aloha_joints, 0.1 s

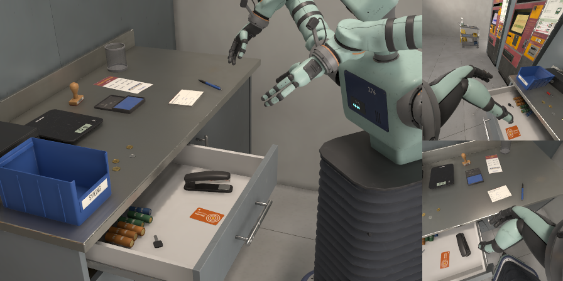R joints 45 123 4 134 -99 98 -53, 396 -284 353, 53 48 -70, 9 -85 -51, 47, tips 13 11 104, 18 70 105, 3 72 105. L joints 5 146 40 122 -105 55 -47, 496 135 426, 53 -60 -60, -71 -70 8, 81, tips 13 10 103, 18 -89 104, 3 -89 105. Torso joints 170. Camera 1028 1102 889, -32 -82 -47, -92 38 -4
[0.088, 2.555, 0.698, 2.132, -1.838, 0.967, -0.822, 1.00, 0.013, 0.010, 0.103, 0.018, -0.089, 0.104, 0.003, -0.089, 0.105, 0.793, 2.143, 0.076, 2.346, -1.729, 1.709, -0.925, 0.59, 0.013, 0.011, 0.104, 0.018, 0.070, 0.105, 0.003, 0.072, 0.105, 0.170]

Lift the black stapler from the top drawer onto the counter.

[0.086, 2.556, 0.699, 2.133, -1.840, 0.966, -0.819, 1.00, 0.013, 0.010, 0.103, 0.018, -0.089, 0.104, 0.003, -0.089, 0.105, 0.836, 2.043, -0.012, 2.345, -1.684, 1.662, -0.859, 0.54, 0.013, 0.015, 0.104, 0.018, 0.066, 0.105, 0.003, 0.069, 0.105, 0.171]
